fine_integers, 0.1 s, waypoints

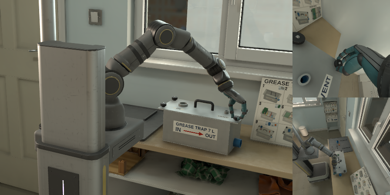R 416 -402 169, 0 -1 -100, -28 -96 1, 16, tips 7 26 103, 21 54 105, 2 54 105. Base. Camera -1167 -705 692, 88 39 -28, 42 -91 3
41627,-40156,16950,31048,-4404,16,1591,666,2560,10311,2060,5375,10489,209,5447,10475,0,0,0

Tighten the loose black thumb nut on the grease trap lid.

41549,-40215,16943,31093,-4341,8,237,1661,4374,9626,1776,4104,9993,314,4851,10226,6,-4,-1
